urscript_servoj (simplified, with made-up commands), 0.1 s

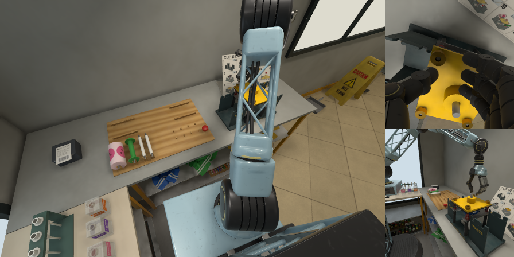R joints 22 42 -16 80 13 60 29, 719 -411 257, 0 0 -100, 35 -94 0, 36, tips 0 -31 176, 30 28 178, 0 29 178, -30 28 178. Torso joints 546. Base. Head -19 53. Camera 10 179 889, 57 -20 -80, -33 -94 0
servoj([0.3777, 0.7327, -0.2879, 1.3962, 0.2216, 1.0468, 0.5013])
rq_move(195)
set_thumb([0.000, -0.031, 0.176])
set_index([0.030, 0.028, 0.178])
set_middle([0.000, 0.029, 0.178])
set_ring([-0.030, 0.028, 0.178])
set_torso([0.546])
set_base([0.000, 0.000, 0.0000])
set_head([-0.3350, 0.9270])

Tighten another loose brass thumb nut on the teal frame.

servoj([0.3064, 0.7269, -0.3641, 1.4339, 0.2695, 1.0366, 0.7921])
set_middle([0.000, 0.028, 0.178])
set_base([0.000, 0.000, -0.0003])
